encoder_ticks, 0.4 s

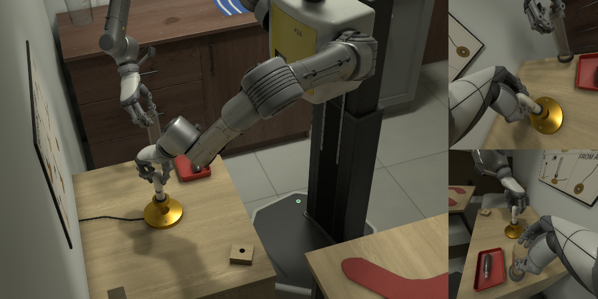R joints 118 58 -146 107 -148 -25 -78, 522 -187 189, -32 34 -88, 73 68 0, 34, tips 14 25 134, 26 75 135, 7 75 135, -11 46 61. L joints 104 45 -131 109 21 -9 89, 609 38 149, 0 1 -100, -54 84 1, 20, tips 16 -32 133, 25 -68 135, 7 -68 135, -11 -44 68. Torso joints 734. Base. Camera 984 1162 1228, -36 -68 -64, -86 50 -5
3386,2710,388,3262,365,1759,1158,34,14,25,134,26,75,135,7,75,135,-11,46,61,3233,2561,561,3288,2283,1949,3055,20,16,-32,133,25,-68,135,7,-68,135,-11,-44,68,734,0,0,2048

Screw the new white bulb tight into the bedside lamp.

3388,2710,387,3262,365,1758,1160,20,12,47,128,25,64,133,7,65,132,-11,45,61,3203,2481,550,2986,2060,2531,2826,5,16,-47,129,24,-60,133,6,-60,132,-11,-45,63,733,0,0,2048
